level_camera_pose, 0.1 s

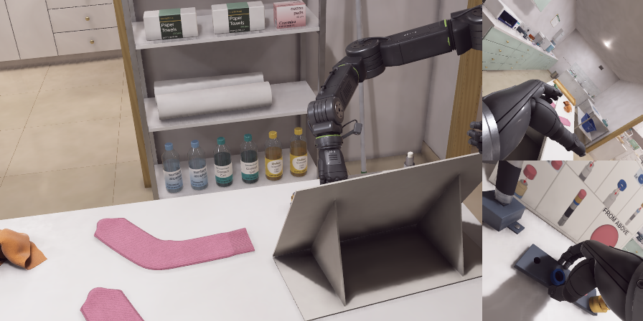R 186 768 1122, 1 100 -1, 6 -1 -100, 39, tips 13 14 104, 20 65 105, 5 65 105, -8 34 56, -18 33 50. L 381 430 840, -73 0 69, 68 -5 73, 81, tips 13 10 103, 18 -89 104, 3 -89 105, -11 -90 102, -24 -88 86. Camera 1613, -3 50 86, 100 6 0
R546692530501600499506499400039t500500500i500500500m500500500r500500500l500500500 L595608460427500569568495573081t500500500i500500500m500500500r500500500l500500500

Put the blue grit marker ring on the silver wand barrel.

R546692530501600499506499400031t500505500i500496500m500496500
